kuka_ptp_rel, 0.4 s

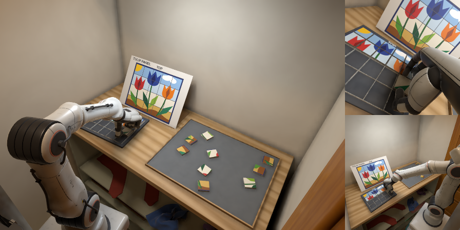R joints -13 -11 133 -23 25 27, 529 111 24, 1 10 -99, 100 -9 0, 25, tips 24 34 155, 24 96 157, 9 64 89, -14 61 80, -31 59 72. Torso joints 357. Base. Camera -213 -435 858, 73 28 -62, 39 -92 4

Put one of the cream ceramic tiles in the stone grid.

GRIP(29.2)
SET_thumb({thumb_x -0.1, thumb_y -6.4, thumb_z 1.1})
SET_index({index_x -0.9, index_y 7.0, index_z 2.0})
